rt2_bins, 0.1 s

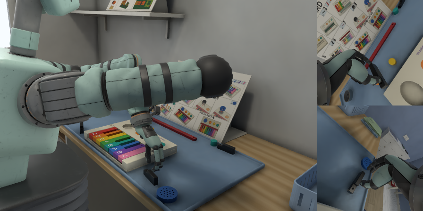R 341 -227 66, 0 0 -100, -16 -99 0, 35, tips 13 15 104, 17 63 105, 3 63 105. L 561 102 100, -18 5 -98, -96 22 19, 29, tips 13 -10 105, 13 -65 105, 5 -37 55. Base. Camera -96 -758 474, 61 72 -32, 77 -64 4

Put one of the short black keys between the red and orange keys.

0 128 128 128 128 128 128 145 128 128 128 128 128 128 128 128 128 121 127 129 130 136 101 210 128 129 127 128 128 128 128 128 128 128 128 128
